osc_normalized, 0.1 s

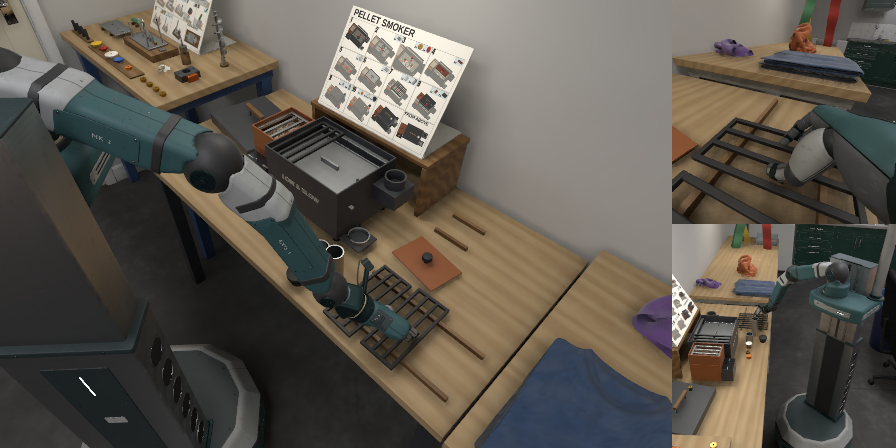R -38 -683 763, 39 -45 -81, -76 -65 0, 17, tips 15 25 124, 16 71 125, 6 44 70. Base. Camera -593 -486 1658, 71 -4 -70, -5 -100 1

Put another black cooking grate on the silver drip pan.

[0.013, 0.021, 0.091, 0.000, 0.000, 0.000, 0.95, 0.000, 0.000, 0.000, 0.000, 0.000, 0.000, 0.000, 0.000, -0.010, 0.000, 0.000, 0.000]
